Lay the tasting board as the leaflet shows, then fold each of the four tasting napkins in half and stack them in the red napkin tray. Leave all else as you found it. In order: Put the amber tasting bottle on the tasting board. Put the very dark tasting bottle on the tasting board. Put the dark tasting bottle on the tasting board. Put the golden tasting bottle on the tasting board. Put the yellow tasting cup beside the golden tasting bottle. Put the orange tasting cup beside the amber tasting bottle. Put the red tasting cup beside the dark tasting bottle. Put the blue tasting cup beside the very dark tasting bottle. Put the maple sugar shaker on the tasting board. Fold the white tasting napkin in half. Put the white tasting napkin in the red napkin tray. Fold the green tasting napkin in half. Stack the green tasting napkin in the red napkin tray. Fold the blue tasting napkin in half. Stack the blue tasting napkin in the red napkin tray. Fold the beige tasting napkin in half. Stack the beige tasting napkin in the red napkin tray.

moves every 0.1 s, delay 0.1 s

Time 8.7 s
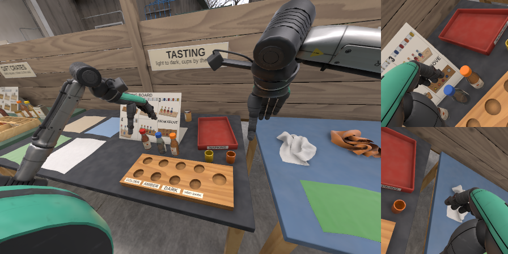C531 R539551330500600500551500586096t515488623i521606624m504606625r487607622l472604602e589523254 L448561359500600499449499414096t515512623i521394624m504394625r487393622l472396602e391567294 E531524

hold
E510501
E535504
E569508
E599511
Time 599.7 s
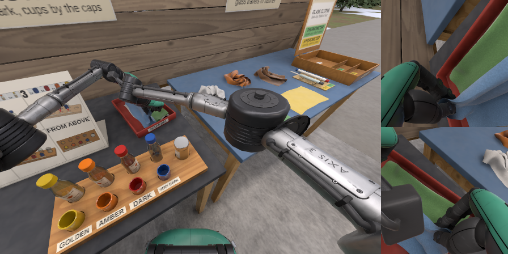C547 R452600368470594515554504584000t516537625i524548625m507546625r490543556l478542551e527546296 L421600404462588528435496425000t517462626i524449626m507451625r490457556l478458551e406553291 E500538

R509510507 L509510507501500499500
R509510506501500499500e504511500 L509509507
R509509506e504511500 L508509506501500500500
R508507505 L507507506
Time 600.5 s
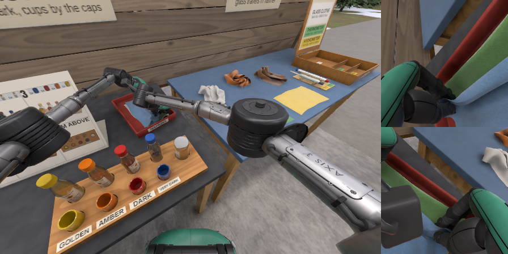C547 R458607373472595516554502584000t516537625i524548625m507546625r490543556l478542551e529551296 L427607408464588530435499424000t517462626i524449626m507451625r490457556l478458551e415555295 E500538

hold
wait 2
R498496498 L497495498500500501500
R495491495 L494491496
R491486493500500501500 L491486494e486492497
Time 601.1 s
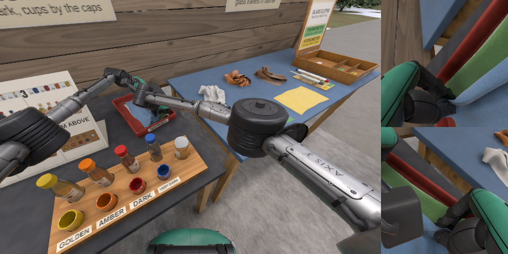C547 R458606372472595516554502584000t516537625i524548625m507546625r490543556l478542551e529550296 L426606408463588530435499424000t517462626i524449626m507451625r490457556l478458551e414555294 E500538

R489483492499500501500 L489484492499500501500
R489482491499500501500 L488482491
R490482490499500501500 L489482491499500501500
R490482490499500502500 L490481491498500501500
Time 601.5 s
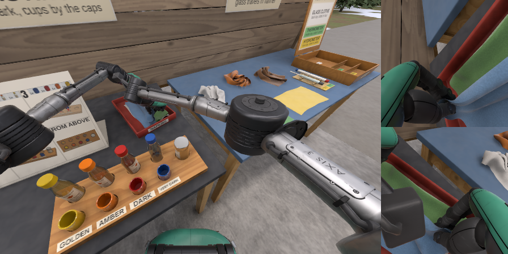C547 R454600370471594516554503584000t516537625i524548625m507546625r490543556l478542551e528548296 L422600405462588529435497424000t517462626i524449626m507451625r490457556l478458551e408552292 E500538

R490481491 L491480492498500502500
R491481491499500501500 L491480492
R491481491498500501500 L491481492499500502500
R490481491498500502500 L491481492498500502500
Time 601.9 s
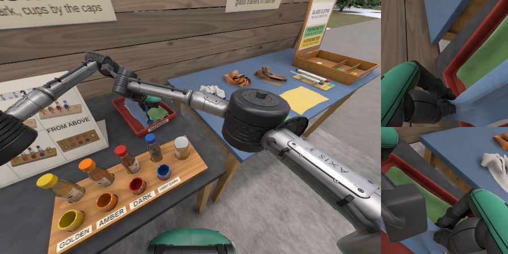C547 R450592366469594514554505584000t516537625i524548625m507546625r490543556l478542551e526545296 L419592402461588528435495424000t517462626i524449626m507451625r490457556l478458551e403549290 E500538

R490480491498500502500 L491480493498500502500
R490482490498500502500 L492482493
R490486489498500502500e496488499 L492485493498500502500
R489491490e495488498 L492490494
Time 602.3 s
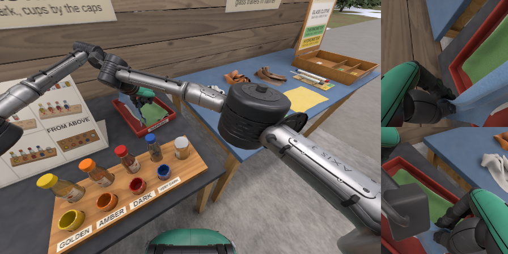C547 R445584362466593512554509584000t516537625i524548625m507546625r490543556l478542551e524541295 L415584399458587526435491425000t517462626i524449626m507451625r490457556l478458551e400546288 E500538

R491494492499499501500e496491498 L495493496499500501500
R495497495 L497497498
R499499497500500501500
hold
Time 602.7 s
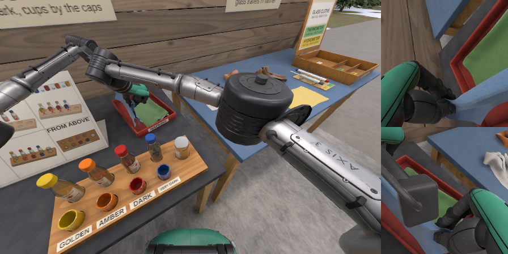C547 R441581358465593510553511584000t516537625i524548625m507546625r490543556l478542551e522538295 L413581397457587524435489425000t517462626i524449626m507451625r490457556l478458551e399545287 E500538

R501500500
hold
hold
hold
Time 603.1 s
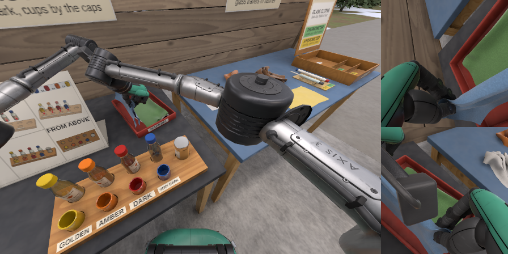C547 R441581358464593510554511584000t516537625i524548625m507546625r490543556l478542551e522538295 L413581397457587524435489425000t517462626i524449626m507451625r490457556l478458551e399545287 E500538

hold
hold
hold
R501505500 L500504500
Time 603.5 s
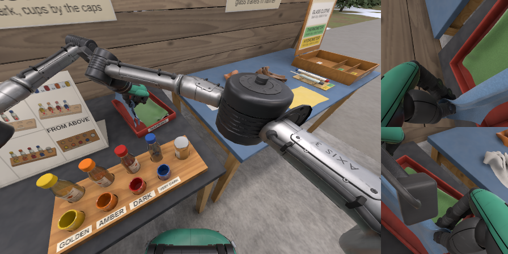C547 R441581358464593510554511584000t516537625i524548625m507546625r490543556l478542551e522538295 L413581397457587524435489425000t517462626i524449626m507451625r490457556l478458551e399545287 E500538

R501510501 L500510501
R502514502 L500515502
R503516503 L502516503
R506516505501500499500 L504515504
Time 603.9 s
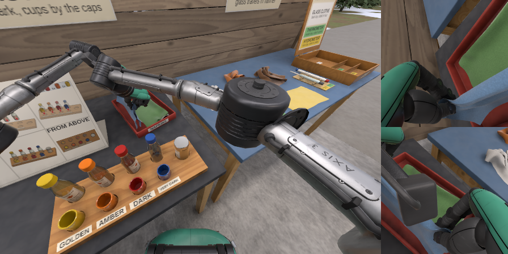C547 R442586359464593510554511584000t516537625i524548625m507546625r490543556l478542551e522539295 L413586397457587524435489425000t517462626i524449626m507451625r490457556l478458551e399546287 E500538

R507514506 L505513505501500499500
R509512506501500498500 L506512505502500499500
R510512507502500498500 L507511506502500498500
R510511508502500498500 L507511507502500498500
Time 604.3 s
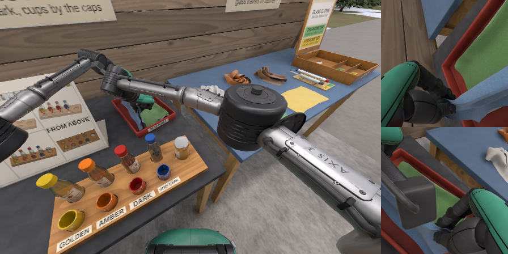C547 R445592361466593511554509584000t516537625i524548625m507546625r490543556l478542551e523542295 L415592399458587525435491424000t517462626i524449626m507451625r490457556l478458551e401549288 E500538

R510511509502500498500 L508510507502500498500
R511512509 L508510507502500499500
R511512508502500499500 L508511507502500499500
R511511508502500498500 L508512506502500499500
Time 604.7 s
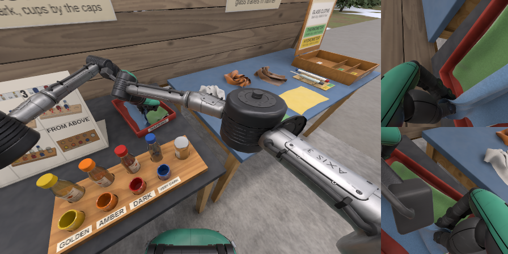C547 R449597365468594514554506584000t516537625i524548625m507546625r490543556l478542551e525545296 L419596402460588527435494424000t517462626i524449626m507451625r490457556l478458551e404551290 E500538

R511511508 L508511506
R510511508501500499500 L507510506501500499500
R510510507501500499500 L507509506501500499500
R510509507501500499500 L507509506501500499500
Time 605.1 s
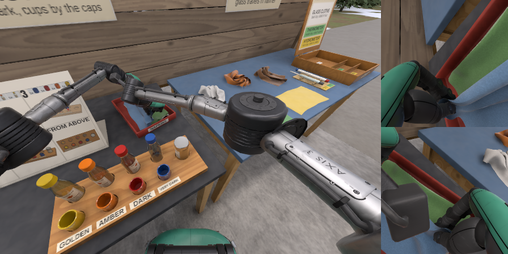C547 R453601369470594515554503584000t516537625i524548625m507546625r490543556l478542551e527547296 L422601405462588529435496424000t517462626i524449626m507451625r490457556l478458551e408553292 E500538

R510509507501500499500 L508508506501501499500
R509508507 L507508506
R508507506 L507508505501500499500
R507506505 L505506504
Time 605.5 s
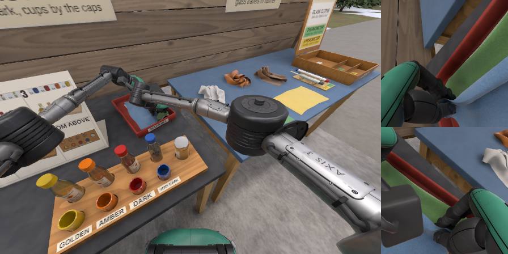C547 R457605372471594516554502584000t516537625i524548625m507546625r490543556l478542551e528549296 L425605408463588529435498424000t517462626i525449626m507451625r490457556l478458551e413554294 E500538

R505504504501500500500 L504504503
L502501502
R501500500 L501500501
hold
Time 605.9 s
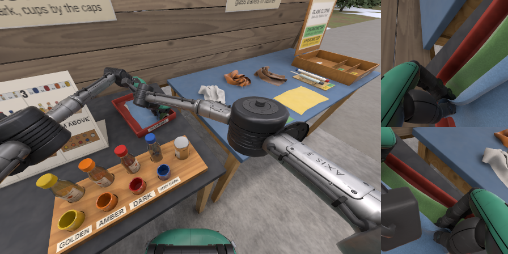C547 R459607373471594517554501584000t516537625i524548625m507546625r490543556l478542551e529550297 L427607409464588530435499424000t517462626i525449626m507451625r490457556l478458551e415555295 E500538

hold
R500499499499500501500t502530486i496488494m498489492 L500499500499500501500t502467485i495516493m498511493r500501501l500500501
R501499500498500501500t500514494i499500499m499502498r500498504l501498502 L501499501498500502500t500484493i498503498m499499498r500502503l500500503
R501498500498500502500t499495499i501513501m500518501r500497508l501498506 L502498501498500503500t499505498i500489500m500485500r500501505l501502506
R501498501498500503500t498487500i499517500m500521501r500498506l501498507 L501498501498500503500t498513499i501489499r500501505l501502507
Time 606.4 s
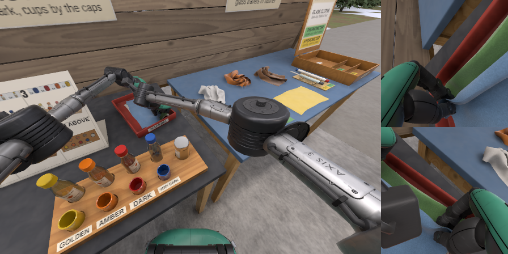C547 R459607373471594515554503584000t517538624i525550625m506548625r490542557l478541552e530550297 L427606409463588529435497424000t517462626i522447626m507451624r490458557l478458552e417554296 E500538

R502498501498500503500t498483501i499516500m500519501 L502498501498500503500t498516499i500484499m500482501
R502498501498500503500t499490501m500508500r500500502l500499502 L502498501498500502500t499510500i500490500m499491501r500500502l500501503
R502497501498500502500t500497500r500500502l500500502 L502497501498500502500i500495500r500500502
Rm500499500r500500502l500500501 L502497501r500500502
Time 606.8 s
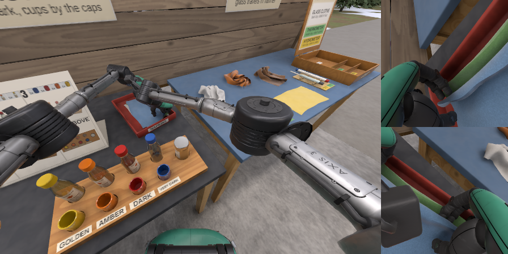C547 R459606373467593513554508584029t514525624i523568626m506569625r490540563l479539558e531550297 L427606409459587526435492424028t515475624i523432625m506431625r490459562l479461559e421552297 E500538

R501499501499500501500r500500502 Li500501500m500501500r500500502
Ri500499500
Lr500501501
R499499499 Lr500501501
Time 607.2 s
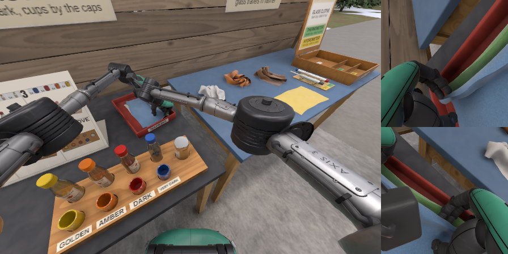C547 R460605374465593511554510584029t515525624i523569626m506568625r490540566l479539560e532550298 L428605410458587525435490425028t515475624i523432625m506432625r490459565l478461559e423552298 E500538

hold
Lr500500501
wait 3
R501498500 L501498501
R501496501 L502496502
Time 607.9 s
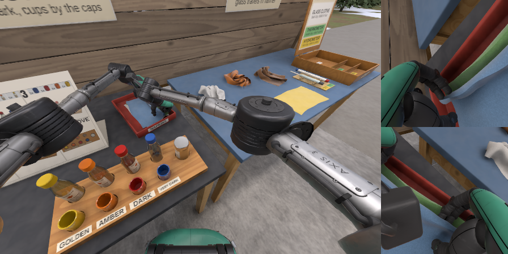C547 R459605374465593511554510584029t515525624i523568626m506568625r490540566l479539560e532550297 L428605410458587525435490425028t515475624i523432625m506432625r490460566l478461559e423552298 E500538

R502494501 L503493502
R502492501 L503492501
R502491502 L502491502
R502491502 L502490502
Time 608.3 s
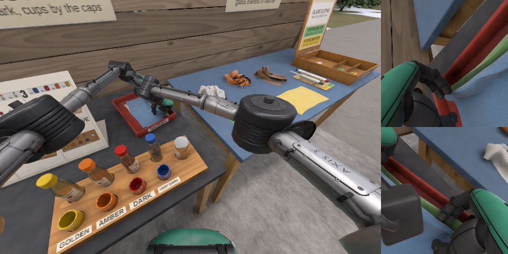C547 R460603374465593511554510584029t515525624i523568626m506568625r490540566l479539560e532549298 L429603410458587525435490425028t515475624i523432625m506432625r490460566l478461559e424550299 E500538

R503490501 L503490502
R502489501 L502489501
R501485500 L500485499
R499481498 L498480498
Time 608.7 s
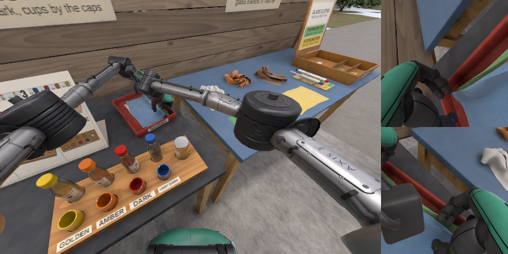C547 R461599375465593511554510584029t515525624i523568626m506568625r490540566l479539560e533547298 L430599411458587525435490425028t515475624i523432625m506432625r490460566l478461559e426548299 E500538

R497479497 L497479496
R497481496 L497481496
R498489497 L497489497e493493499
Le497495500
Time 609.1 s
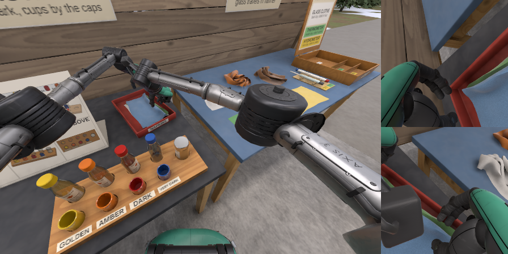C547 R460591374465593511554510584029t515525624i523568626m506568625r490540566l479539560e534544299 L428591410458587525435490424028t515475624i523432625m506432625r490459566l478461559e421546299 E500538

R500499500
hold
hold
hold
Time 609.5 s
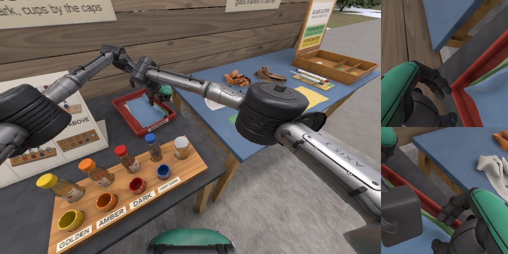C547 R460590374465593511554510584029t515525624i523568626m506568625r490540566l479539560e534543299 L428590410458587525435490424028t515475624i523432625m506432625r490459566l478461559e420545298 E500538

R504491495502499498500t500495500i500506500m500506500 L503490494500499498500t500505500i500494500m500494500
R508482490503498496500t500489500i500512500m500511500 L505481489501497495500t500511500i500488500m500488500
R512474487504497495500t500484500i500516500m500516500 L506474484502496493500t500516500i500484500m500484500
R515471486505497495500t500482500i500517500m500517500 L508471481502495492500t500518500i500483500m500483500
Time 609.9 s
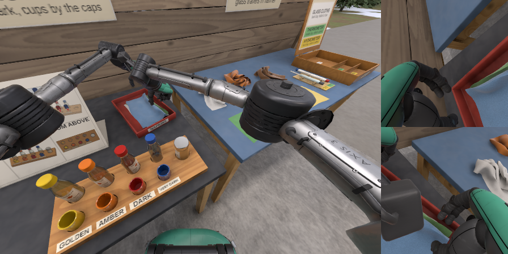C547 R462587372468594513553507585039t515520624i523574626m506574625r490540566l479539560e537542300 L429586408460588525436493423039t515480624i523426626m506426625r490459566l478461559e416544297 E500538

R519470486505497494500t500486500i500513500m500513500 L509469479503495491500t500514500i500487500m500487500
R521470486505496494500 L510469477503494491500
R523471487505495494500e528482502 L511471475502493490500
R525473488506494494500 L512473474502493489500e478495485
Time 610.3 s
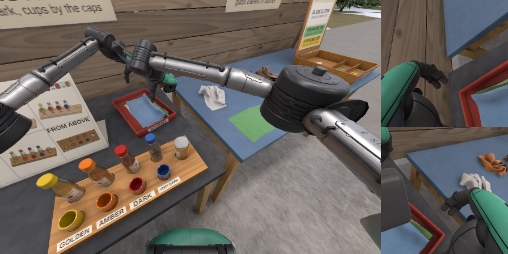C547 R469574366475595519549496587075t515502624i523591626m506591625r490540566l479539560e548537302 L433574399469592526442504418075t515498624i523408626m506408625r490459566l478461559e404544291 E500538

R526477488506494494500 L512477474503493489500
R527480489505493494500 L513479474503492490500
R528485491505493494500 L515485473503492490500
R529487494505493495500 L516486475503492490500
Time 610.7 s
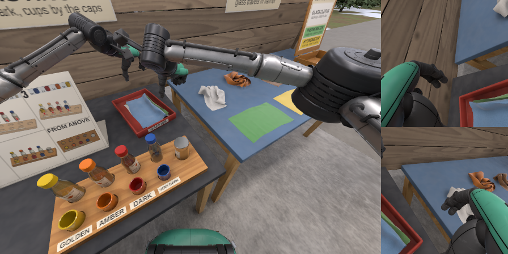C547 R480564362481595525540484590076t515501624i523592626m506592625r490540566l479539560e561531301 L439564389481594528453516413076t515499624i523408626m506408625r490459566l478461559e395543284 E500538

R531489495505493496500 L519489476502492490500
R532490496504492496500 L522490477502492490500
R533491498504492496500e538496487 L524492478503491491500
R535492499504492497500e538497484 L526492479503491491500
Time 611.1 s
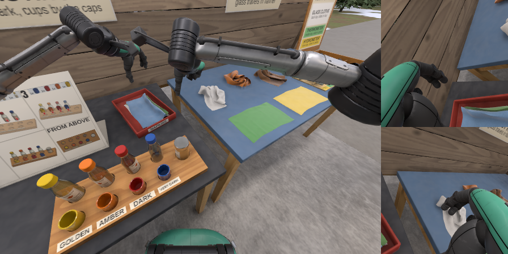C547 R494559359484594530528475593076t515501624i523592626m506592625r490540566l479539560e576529298 L447559378491595530467526409076t515499624i523408626m506408625r490459566l478461559e390544280 E500538

R536493500504491497500e539500481 L528494480502491491500
R538494502505491497500e539502478 L531493480502491491500
R539496503504490497500e539504475 L533496480502491492500
R539496504504490497500e536504473 L533496481503491492500
